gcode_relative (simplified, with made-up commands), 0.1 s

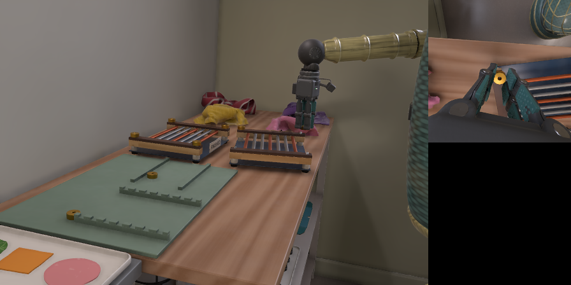R 549 -529 91, 0 0 -100, 5 100 0, 22. Base. Camera 147 862 366, 46 -86 -24, -88 -48 5

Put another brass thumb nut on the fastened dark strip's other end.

G91 G1 X2.5 Y-1.5 Z-2.1 A0.0 B0.0 C0.0 S14.7
